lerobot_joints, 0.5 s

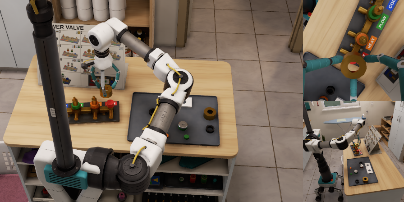R joints 102 16 -82 79 -85 102 -128, 541 44 156, -1 0 -100, 98 20 -1, 50, tips 0 -31 199, 27 16 199, -28 16 199. Torso joints 302. Base. Camera -690 -415 1495, 66 14 -74, 21 -98 1
{"j1.pos": 101.9, "j2.pos": 16.3, "j3.pos": -81.7, "j4.pos": 79.2, "j5.pos": -84.6, "j6.pos": 101.9, "j7.pos": -127.6, "grip.pos": 29, "thumb_x.pos": 0.0, "thumb_y.pos": -31.4, "thumb_z.pos": 198.9, "index_x.pos": 27.4, "index_y.pos": 16.0, "index_z.pos": 199.2, "middle_x.pos": -27.5, "middle_y.pos": 16.0, "middle_z.pos": 199.0, "t1.pos": 302.2, "forward.pos": 0.0, "left.pos": 0.0, "turn_left.pos": 0.0}

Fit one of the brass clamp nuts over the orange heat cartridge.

{"j1.pos": 101.1, "j2.pos": 9.7, "j3.pos": -81.3, "j4.pos": 76.6, "j5.pos": -86.0, "j6.pos": 101.2, "j7.pos": -160.8, "grip.pos": 21, "thumb_x.pos": 0.0, "thumb_y.pos": -21.2, "thumb_z.pos": 196.4, "index_x.pos": 14.0, "index_y.pos": 7.7, "index_z.pos": 195.4, "middle_x.pos": -14.7, "middle_y.pos": 8.3, "middle_z.pos": 195.8, "t1.pos": 302.2, "forward.pos": 0.0, "left.pos": 0.0, "turn_left.pos": 0.0}
